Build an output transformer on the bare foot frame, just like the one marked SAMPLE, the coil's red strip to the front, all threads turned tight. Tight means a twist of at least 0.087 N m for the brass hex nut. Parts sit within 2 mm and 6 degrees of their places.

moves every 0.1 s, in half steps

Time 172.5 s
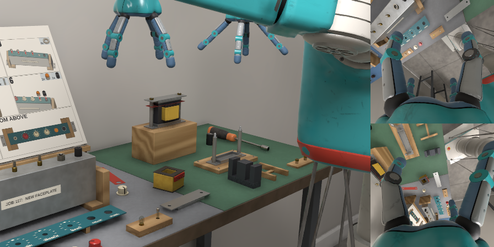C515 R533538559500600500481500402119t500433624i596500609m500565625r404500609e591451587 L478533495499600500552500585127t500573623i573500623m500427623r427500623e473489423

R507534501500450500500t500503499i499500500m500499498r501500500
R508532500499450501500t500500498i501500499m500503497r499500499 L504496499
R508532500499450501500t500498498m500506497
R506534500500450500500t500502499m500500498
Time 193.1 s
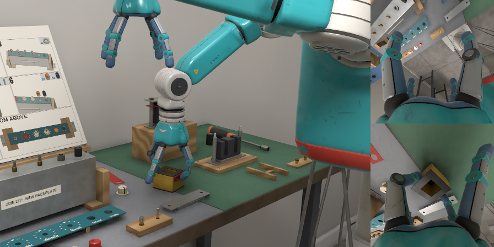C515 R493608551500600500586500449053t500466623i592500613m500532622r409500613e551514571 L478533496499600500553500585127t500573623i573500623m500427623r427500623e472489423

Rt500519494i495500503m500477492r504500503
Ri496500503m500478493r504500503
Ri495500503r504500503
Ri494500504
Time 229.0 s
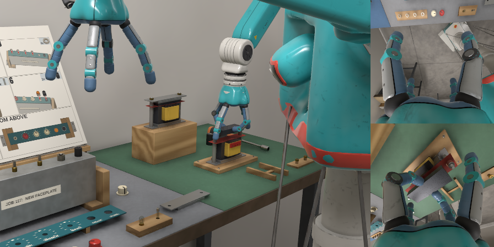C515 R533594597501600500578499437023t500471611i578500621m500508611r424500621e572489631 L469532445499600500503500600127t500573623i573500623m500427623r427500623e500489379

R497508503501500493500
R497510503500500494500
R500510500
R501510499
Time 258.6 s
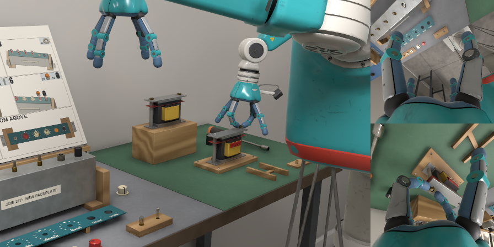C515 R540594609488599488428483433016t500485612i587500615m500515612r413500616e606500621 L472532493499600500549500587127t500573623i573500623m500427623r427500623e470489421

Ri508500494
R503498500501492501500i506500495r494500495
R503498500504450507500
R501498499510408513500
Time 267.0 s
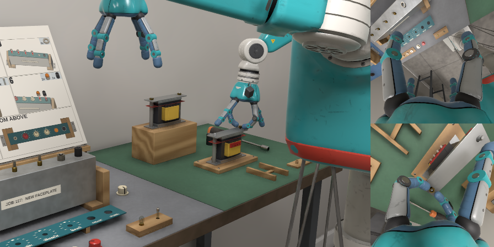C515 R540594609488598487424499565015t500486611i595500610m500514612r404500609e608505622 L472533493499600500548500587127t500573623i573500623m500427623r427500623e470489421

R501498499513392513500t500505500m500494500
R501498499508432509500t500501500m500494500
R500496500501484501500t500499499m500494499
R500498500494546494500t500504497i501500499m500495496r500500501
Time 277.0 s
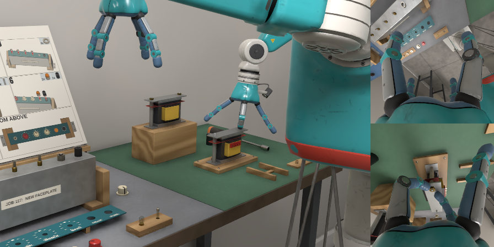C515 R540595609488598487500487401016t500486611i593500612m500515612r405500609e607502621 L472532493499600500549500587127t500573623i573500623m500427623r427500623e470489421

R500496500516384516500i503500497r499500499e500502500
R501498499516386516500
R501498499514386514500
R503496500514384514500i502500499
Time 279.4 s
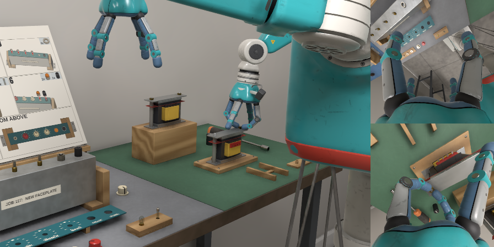C515 R540595609488598488416496554006t500489611i595500610m500509611r404500609e608505622 L472533493499600500549500587127t500573623i573500623m500427623r427500623e470489421

R501496499484616487500t500510494i495500504m500488491r505500504
R501498499486616486500t500509494i494500504r505500504
R501498499486614486500i494500504r505500504
R501498499486614486500i494500504r505500504e497494500
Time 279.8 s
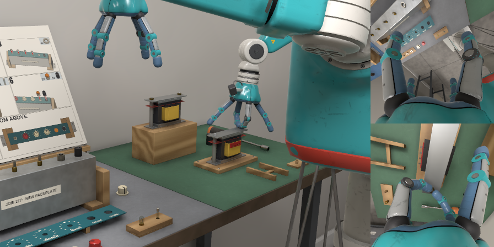C515 R540594609488598488488511599005t500491611i588500615m500509611r409500613e608505622 L472532493499600500549500587127t500573623i573500623m500427623r427500623e470489421

R501498499486616486500i494500504m500487490r506500504
R500500497486616486500
R500500497486614486500i495500503r506500504
R500500497486614486500r506500503e493494499
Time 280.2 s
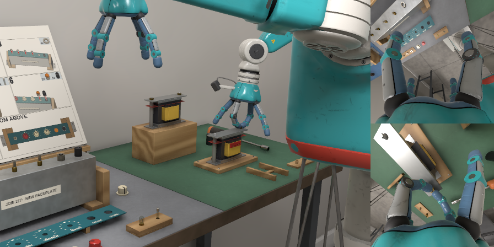C515 R540594609488598488569517571005t500491611i582500619m500509611r415500617e608504622 L472533493499600500548500587127t500573623i573500623m500427623r427500623e470488421

R500500497486614486500r506500503
R499498496486614486500i498500501r506500503
R499500496484616487500r505500503
R499500496484616487500
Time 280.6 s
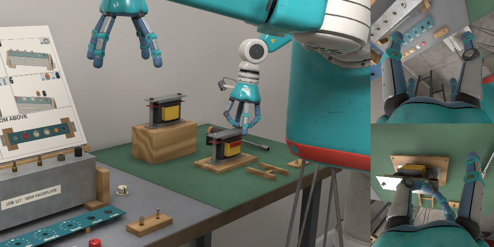C515 R540595609487598488599511491005t500491611i579500620m500510611r422500621e608503622 L472532493499600500549500587127t500573623i573500623m500427623r427500623e470489421

R499498496486616486500e490494499
R499500496486614486500
R499500496486614486500
R499498496486614486500
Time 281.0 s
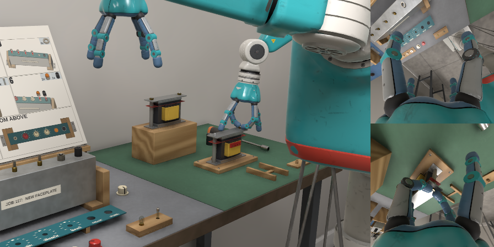C515 R540595609487598488556497417005t500492610i579500621m500510612r425500622e607502621 L472532493499600500549500587127t500573623i573500623m500427623r427500623e470489421

R499498496486616486500t500507495i498500501
R497500497484616487500e490496499
R497500497484614487500t500505497i499500500m500489492
R497500497486614486500t500502499i501500500m500496498
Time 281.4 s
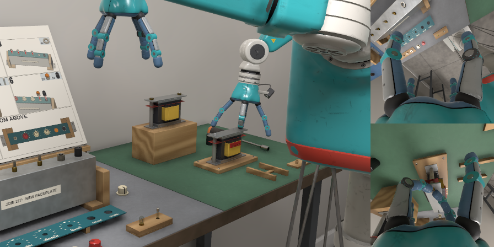C515 R540595609487598488472485405005t500491610i577500621m500510612r425500622e607501621 L472532493499600500549500587127t500573623i573500623m500427623r427500623e470489421

R497500497486606486500t500499500m500501500
R497500497492566491500t500498500m500503500
R499500499497524497500t500497500m500504500
Rt500496500m500505500
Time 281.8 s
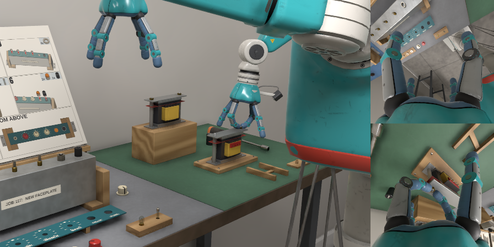C515 R540595609488598488428482432009t500489610i579500621m500512611r425500622e606501621 L472532493499600500548500587127t500573623i573500623m500427623r427500623e470489421

R501498499
Rt500497500i500500499
hold
Rt500498501
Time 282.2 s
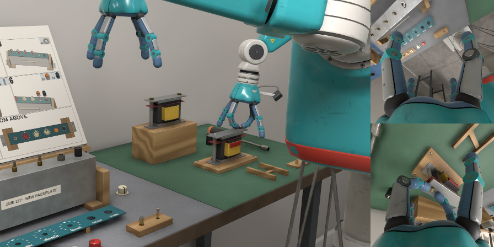C515 R540595609488598488428482432016t500486610i578500621m500515611r425500622e606501621 L472532493499600500548500587127t500573623i573500623m500427623r427500623e470489421

Ri501500500
R501498499501492501500
R503498500506452506500
R503498500511408511500
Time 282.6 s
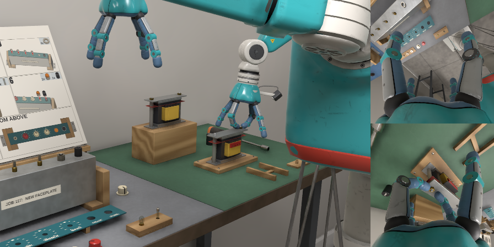C515 R540595609488598488434483427016t500486610i580500620m500515611r425500622e606502621 L472532493499600500548500587127t500573623i573500623m500427623r427500623e470489421

R501498501514388514500e500500500
R500498500514384514500
R500498500514384514500t500500501
R501498499514384514500
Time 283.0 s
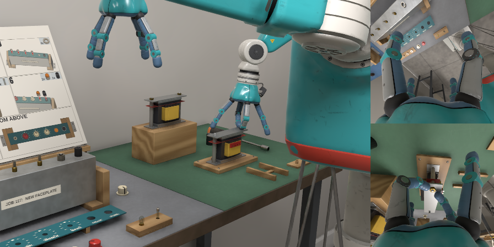C515 R540595609488598488512489401017t500485610i579500621m500515611r425500622e606502621 L472532493499600500548500587127t500573623i573500623m500427623r427500623e470489421

R503496500514384514500
R501496499513384516500
R501498499513386516500i506500496r491500495e500500500
R501498499514386514500i510500493r486500492
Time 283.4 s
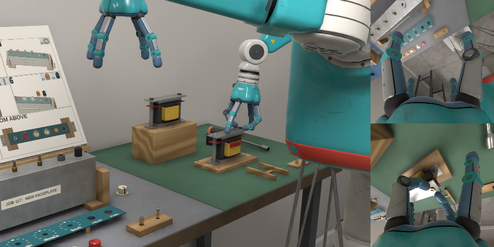C515 R540595609488598487589505455016t500485611i580500620m500515611r423500622e607503621 L472532493499600500548500587127t500573623i573500623m500427623r427500623e470489421

R501496499514384514500i511500493r486500492
R503498500514384514500i509500494r490500493
R501498501514384514500
R501498499514384514500i502500498r497500497
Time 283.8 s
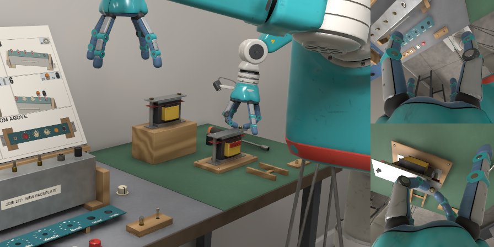C515 R540595609488599487590516541016t500485611i592500612m500515611r410500614e608504622 L472532493499600500548500587127t500573623i573500623m500427623r427500623e470489421

R501498499513384516500r497500498e503500500
R501498499513384516500
R500498500514386514500i501500499
R501498499514384514500i503500497
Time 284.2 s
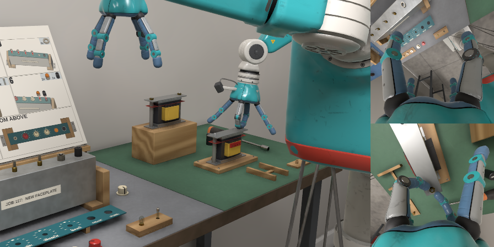C515 R540595609488599487524515596016t500485611i589500615m500515611r408500612e608505622 L472532493499600500549500587127t500573623i573500623m500427623r427500623e470489421

R500498500513384516500i501500499m500500501
R500498500513384516500e503498500
R503498500514384514500i501500499
R501498499514384514500t500504500i509500493m500496500r496500496
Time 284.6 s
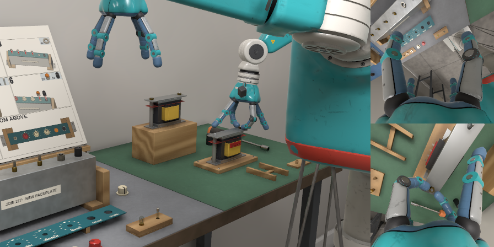C515 R540595609488598487440503580016t500485611i587500616m500515612r408500612e608505622 L472532493499600500548500587127t500573623i573500623m500427623r427500623e470489421

R501498499514386514500t500505500m500494500
R501498499513394516500t500505500r497500497
R501496499508432509500m500494500
R501498501501484501500t500500499m500499499
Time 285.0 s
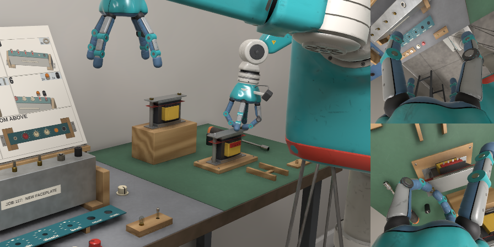C515 R540595609487598487403491523007t500490611i594500610m500510612r404500609e609506622 L472532493499600500548500587127t500573623i573500623m500427623r427500623e470489421

R500498500494546494500t500505496i500500499m500491493r502500502e496494499
R501498499489592489500t500510491i497500502m500485486r504500503
R501498499486612486500t500513489i495500504m500481483r505500504
R501498499486616486500i495500504r505500504
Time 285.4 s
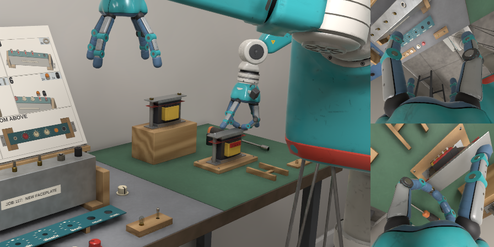C515 R540595609488598487428500570005t500490611i590500614m500509610r407500611e609506622 L472532493499600500548500587127t500573623i573500623m500427623r427500623e470489421

R501498499486616486500i496500503r505500504e496494499
R501498499486616486500t500513489m500482485r505500504
R500498497486614486500i498500501r506500504
R500498497486614486500r506500504
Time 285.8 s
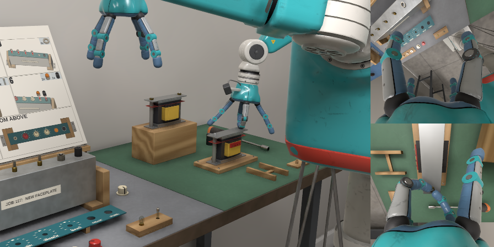C515 R540595609488598487497512599005t500490611i585500617m500509610r412500615e608505622 L472533493499600500549500587127t500573623i573500623m500427623r427500623e470489421

R500498497486616486500r506500503
R500498497486616486500r506500503e490494499
R500498497486616486500i503500498r506500503
R499498499486616486500r505500503
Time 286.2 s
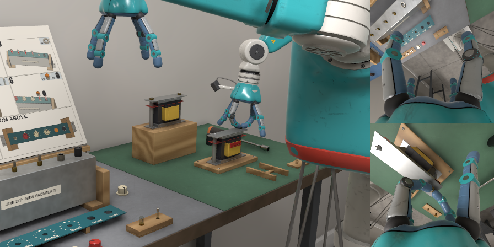C515 R540595609488598487582517555005t500490611i581500620m500509610r420500620e608504621 L472532493499600500549500587127t500573623i573500623m500427623r427500623e470489421

R499498499486616486500
R499498499486614486500
R499500499486614486500
R499500499486616486500e490494499
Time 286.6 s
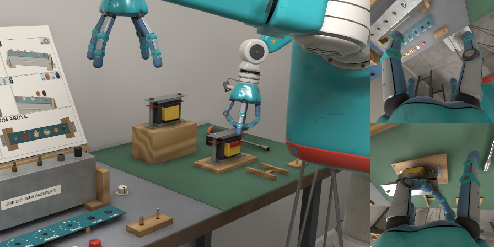C515 R540595609488598487595508470005t500491611i582500620m500509611r424500622e608504622 L472532493499600500548500587127t500573623i573500623m500427623r427500623e470489421

R499500499486616486500
R499500499486616486500
R500500500486616486500
R500500500486616486500
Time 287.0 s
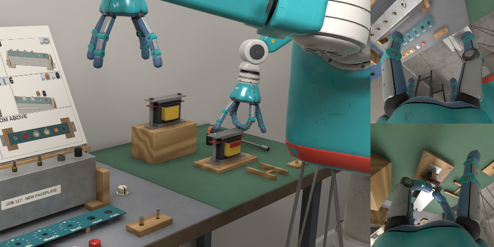C515 R540595609487598487538493408005t500491610i582500620m500509611r424500622e607503621 L472532493499600500549500587127t500573623i573500623m500427623r427500623e470489421

R500500500486616486500e494498500
R499500499484616484500t500509493i502500499m500485488r501500500
R499500499484614484500t500503498i501500500m500494496r501500500
R500500497487606487500t500499500m500501500r499500500e493494499
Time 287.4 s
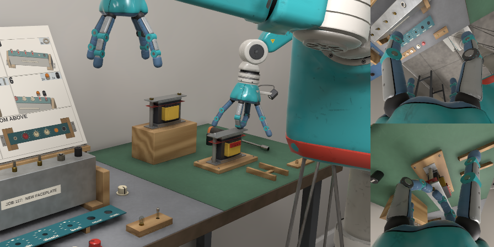C515 R540595609488598487462483409005t500491610i582500619m500509612r424500622e606502621 L472532493499600501548500587127t500573623i573500623m500427623r427500623e470488421

R499500499492566491500t500498500m500502500r499500500
R500500500497524497500t500496500i499500500m500504500
R501498499t500496500i499500501m500505500
Rt500496501i501500500r498500499
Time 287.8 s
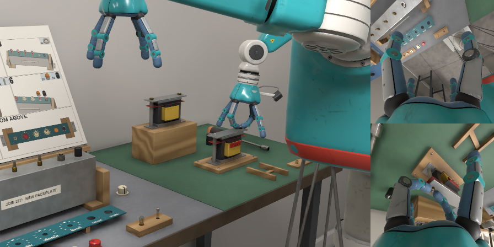C515 R540595609487598487428482433011t500488609i581500620m500512611r423500622e606501621 L472532493499600500549500587127t500573623i573500623m500427623r427500623e470489421

Rt500497501i500500501
Rt500497501i501500499
hold
Rt500498501i501500499
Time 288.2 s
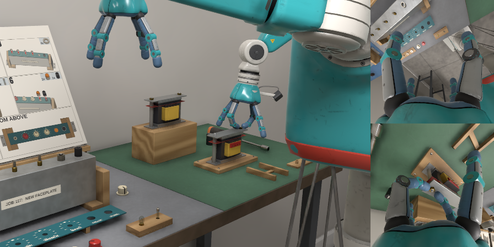C515 R540595609487598487429482432016t500485610i582500619m500515611r422500621e606501621 L472532493499600500548500587127t500573623i573500623m500427623r427500623e470489421

R501498499500492500500i502500499
R500498500506454503500t500499501
R500498500513412507500t500500501
R501498499516392510500i499500501
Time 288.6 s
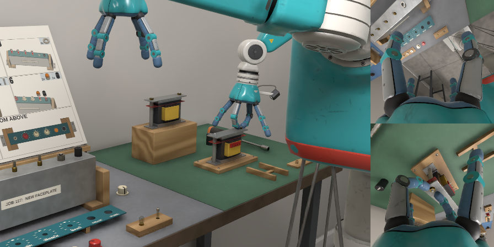C515 R540595609489599488456485411017t500485610i584500618m500515611r422500621e605502621 L472532493499600500548500587127t500573623i573500623m500427623r427500623e470489421

R501498499516388510500t500500501i499500500
R501498499514388509500
R501498499513388507500t500500501e490500499
R500498500511388506500
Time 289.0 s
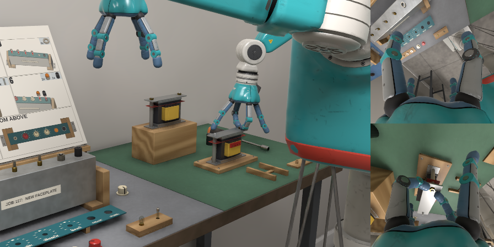C515 R540595609492599491539495408016t500485611i580500621m500515611r422500621e604502621 L472533493499600500549500587127t500573623i573500623m500427623r427500623e470489421

R500498500511388506500
R501498499511388506500t500501500
R503498497511388506500
R501498499510386504500t500501499e490498499
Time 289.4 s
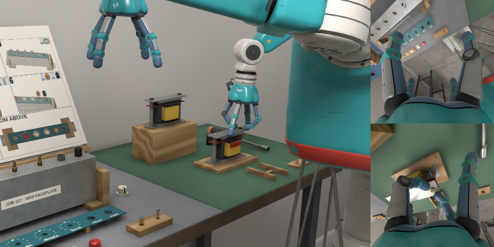C515 R540595609494600493591503458016t500485611i579500621m500515611r421500620e604503621 L472532493499600500549500587127t500573623i573500623m500427623r427500623e470489421

R500498500508386503500i505500497r499500500
R500498500508388503500m500501501
R501498499507388501500i506500496r497500498
R501498499507388501500i506500496
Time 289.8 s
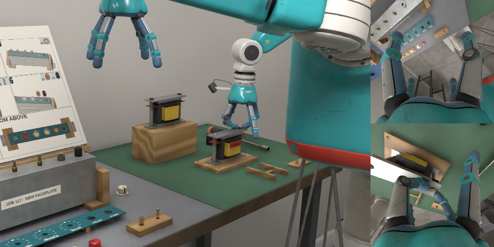C515 R540595609497600496586505551015t500486610i582500619m500514611r419500620e602503621 L472532493499600500548500587127t500573623i573500623m500427623r427500623e470489421

R500498500504388501500r498500498e493496499
R501498499506388500500
R500498500506388500500t500503501i513500490m500496500r485500489
R501498499504386499500t500504501m500495500
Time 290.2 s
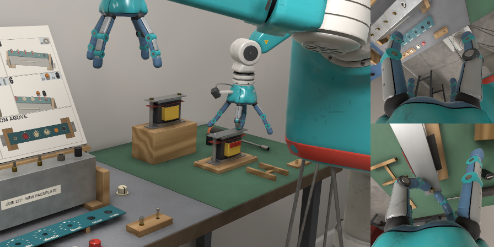C515 R540595609499600498528502596015t500486610i585500618m500515611r417500618e600503621 L472533493499600500549500587127t500573623i573500623m500427623r427500623e470489421

R501500499503394497500t500504501m500495500
R501500499501434499500t500505500m500495500
Rt500500499m500499500
Rt500505496i499500501m500491494r502500502
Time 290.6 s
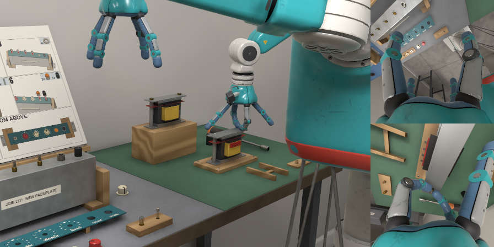C515 R540595609500600500467500594006t500491611i596500609m500510612r404500609e600503620 L472532493499600500548500587127t500573623i573500623m500427623r427500623e470489421

Rt500511490i496500503m500483485r505500504
Rt500514488i494500505m500480481
Ri495500504r505500504
R503498500500506500500t500515488i495500504m500478480r505500504
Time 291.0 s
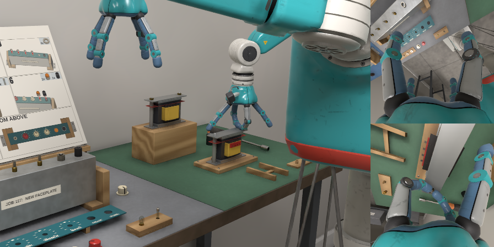C515 R540595609500600500467500595005t500491610i591500613m500509611r409500612e600503620 L472532493499600500549500587127t500573623i573500623m500427623r427500623e470489421

R503498500500514500500i495500504r505500504
R503498500500522500500i494500504r506500504
R501498501500528500500m500478479r506500504e496494499
R501500501500534500500i497500502r506500504
